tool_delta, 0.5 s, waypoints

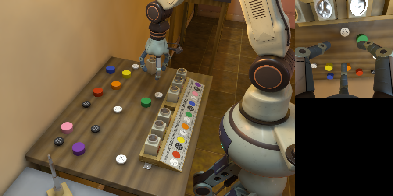R 55 598 952, 0 100 -1, -79 -1 -61, 69, tips 0 -42 146, 37 22 146, -37 21 146. Base. Camera 1570, 2 61 79, 100 -4 0

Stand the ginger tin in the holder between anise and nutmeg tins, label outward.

R394423512501499430501t500500500i501501500m500500500 B500500500
